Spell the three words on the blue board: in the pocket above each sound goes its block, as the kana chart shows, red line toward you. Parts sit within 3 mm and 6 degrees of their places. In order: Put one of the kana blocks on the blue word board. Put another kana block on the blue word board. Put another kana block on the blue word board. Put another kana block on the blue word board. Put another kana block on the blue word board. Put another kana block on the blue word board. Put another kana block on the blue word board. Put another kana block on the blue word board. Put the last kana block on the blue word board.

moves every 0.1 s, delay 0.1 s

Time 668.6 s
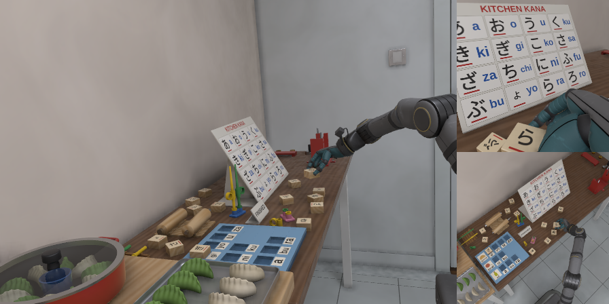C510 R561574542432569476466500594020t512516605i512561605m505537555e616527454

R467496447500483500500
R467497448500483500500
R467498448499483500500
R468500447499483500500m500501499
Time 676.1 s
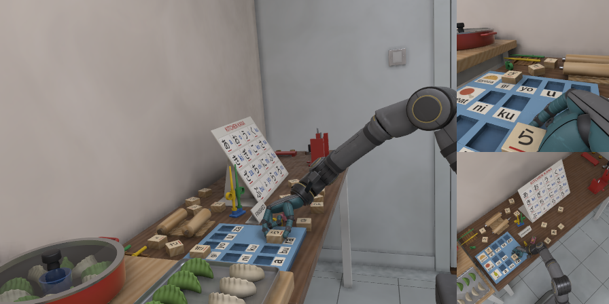C510 R521592465473569432407501537021t512516605i512562605m505538552e607522442

hold
Rt500507499i501493499
Rt500499500i500499500
Ri500501500
Rt500498500i500501500
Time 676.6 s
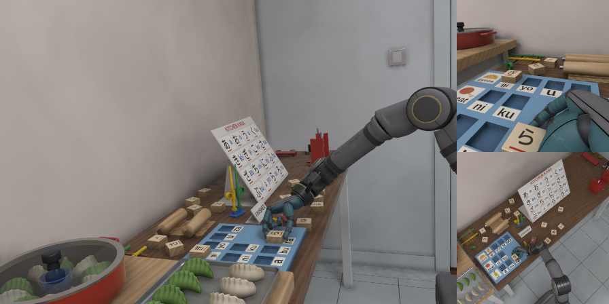C510 R521592465473569432407500537022t512515605i512563605m505538552e607522442

Rt500498500i500502500
Rt500497500i500502500
Rt500495500i500505500m500499504
Ri501504500m500500505
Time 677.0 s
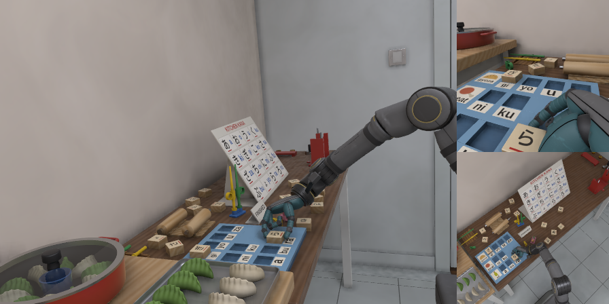C510 R521592465473569432407500537026t512513605i512565605m505538552e607522442

Rt501498500m500500505
Rm500500505
R500493500t500496500i500504500m500500505
R500481501t500494500i500506500m500499504
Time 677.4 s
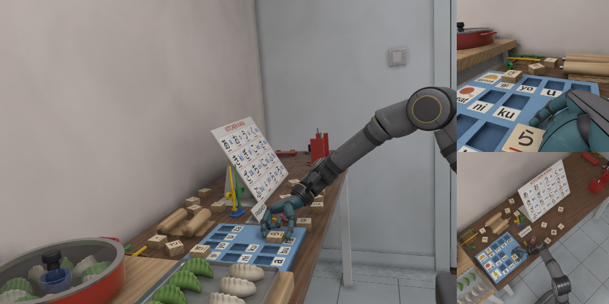C510 R521592465473569432407501537030t513510605i513569605m505537559e607522442

R505472508500503500500
R515471521500508500500
R526474535500513500500
R533479543500515500500
